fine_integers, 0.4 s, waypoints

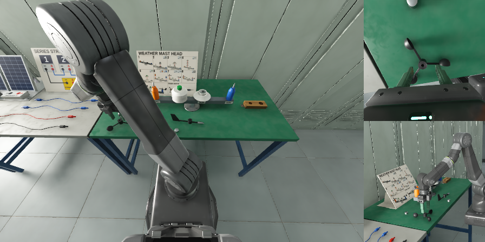R 375 370 60, 0 0 -100, -13 -99 0, 58. Base. Head 0 50. Camera -92 2 588, 64 0 -77, 0 -100 0
37531,36998,5977,31307,-2097,-28,5765,0,0,0,2,8710

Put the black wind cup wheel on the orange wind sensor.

38054,37340,3517,31307,-2097,-25,5765,1,0,1,-3,8710
